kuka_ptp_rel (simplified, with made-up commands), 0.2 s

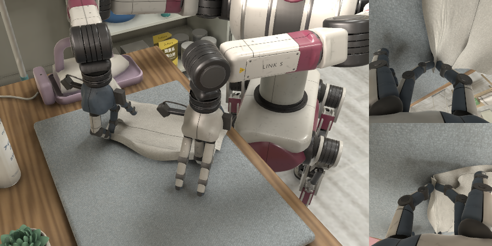R joints 144 50 83 84 100 98 37, 712 -336 47, 0 0 -100, -100 5 0, 0, tips 0 -1 143, 23 90 139, 0 16 145, -23 90 139. L joints 144 -13 79 42 -67 -93 52, 724 -104 47, -2 0 -100, -100 5 2, 0, tips 0 19 144, 23 -87 141, 0 2 144, -23 -88 141. Torso joints 15. Camera 1344 61 686, -72 -24 -65, -31 95 -1

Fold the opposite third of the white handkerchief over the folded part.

R: PTP_REL {A1 0.26, A2 -0.33, A3 0.06, A4 -0.68, A5 0.19, A6 0.40, A7 -0.32}
R: GRIP(0.0)
R: SET_thumb({thumb_x 0.0, thumb_y 0.4, thumb_z 1.0})
L: PTP_REL {A1 0.34, A2 -0.11, A3 -0.05, A4 -0.19, A5 0.10, A6 -0.05, A7 -0.10}
L: SET_index({index_x 0.0, index_y 2.4, index_z 1.2})
L: SET_ring({ring_x 0.0, ring_y 1.1, ring_z 0.4})
